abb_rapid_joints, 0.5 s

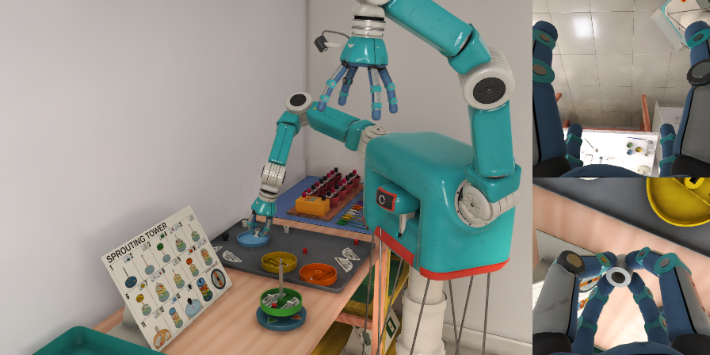R joints 93 82 -117 124 68 -56 -42, 404 -389 162, 23 -15 -96, -30 93 -21, 16, tips 0 -15 122, 14 0 123, 0 14 123, -15 0 122. L joints 161 52 -146 48 -29 116 -82, 395 334 716, 10 0 -100, 0 -100 0, 126, tips 0 73 123, 73 0 123, 0 -73 123, -73 0 123. Torso joints 522. Base. Camera 839 1264 916, -26 -91 -31, -96 28 -2
T_ROB_R: MoveAbsJ [93.3,82.1,-116.6,123.7,68.1,-55.9,-41.6], vmax, fine, tool0;
T_ROB_R: g_MoveTo 15.8;
T_ROB_R: Set_thumb [0.0,-14.8,122.5];
T_ROB_R: Set_index [14.2,0.0,122.8];
T_ROB_R: Set_middle [0.0,14.5,122.8];
T_ROB_R: Set_ring [-15.1,0.0,122.3];
T_ROB_L: MoveAbsJ [160.9,51.7,-145.8,48.4,-29.0,115.6,-81.8], vmax, fine, tool0;
T_ROB_L: g_MoveTo 126.1;
T_ROB_L: Set_thumb [0.0,72.7,123.1];
T_ROB_L: Set_index [72.8,0.0,123.1];
T_ROB_L: Set_middle [0.0,-72.8,123.1];
T_ROB_L: Set_ring [-72.8,0.0,123.1];
Set_torso [522.0];
Set_base [0.0,0.0,0.0];

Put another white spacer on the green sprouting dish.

T_ROB_R: MoveAbsJ [98.9,67.1,-109.6,127.5,73.8,-62.8,-33.8], vmax, fine, tool0;
T_ROB_R: g_MoveTo 1.4;
T_ROB_R: Set_thumb [0.0,-4.9,117.2];
T_ROB_R: Set_index [-1.9,0.0,113.8];
T_ROB_R: Set_middle [0.0,-1.5,114.1];
T_ROB_R: Set_ring [-0.8,0.0,115.0];
T_ROB_L: MoveAbsJ [161.0,51.9,-145.9,48.7,-29.0,115.5,-81.7], vmax, fine, tool0;
